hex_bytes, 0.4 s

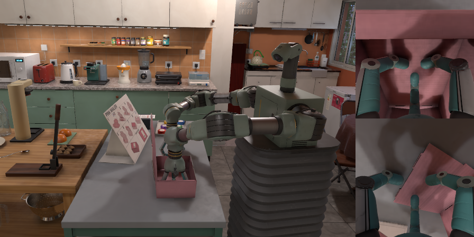R -18 683 1443, 1 99 -14, 6 -14 -99, 45, tips 0 -31 133, 26 15 132, -26 15 132. L -2 690 1137, -1 100 0, -83 -1 -55, 25, tips 0 21 133, 18 -10 133, -18 -10 133. Base. Camera 693, 1 31 95, 100 -2 0

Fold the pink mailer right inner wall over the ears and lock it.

7FE857847800800800B03800800800800800800800800800800800800800800800B9A8007EE7F480080080080480C800800800800
